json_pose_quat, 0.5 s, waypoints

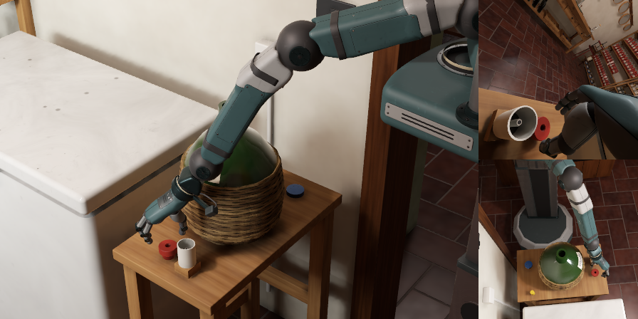R 573 376 775, 18 -20 -96, 54 84 -7, 63, tips 15 8 124, 21 85 126, 4 86 125. Camera -584 1272 1958, 59 -58 -56, -71 -70 -2
{"arm": {"position": [0.573, 0.376, 0.775], "rotation": [0.114, 0.278, 0.951, -0.070], "gripper": 0.063, "thumb": [0.015, 0.008, 0.124], "index": [0.021, 0.085, 0.126], "middle": [0.004, 0.086, 0.125]}}

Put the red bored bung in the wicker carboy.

{"arm": {"position": [0.573, 0.376, 0.768], "rotation": [0.114, 0.277, 0.952, -0.069], "thumb": [0.015, 0.007, 0.124], "index": [0.021, 0.086, 0.126]}}
